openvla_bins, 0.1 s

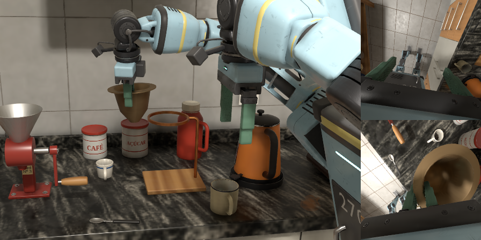R -139 -55 1210, -1 87 50, 9 -50 86, 17. L 100 10 807, -3 95 32, -18 -31 93, 110. Camera 1561, 3 -95 -31

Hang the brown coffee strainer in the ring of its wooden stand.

139 117 136 129 129 128 3 128 128 128 128 128 128 255
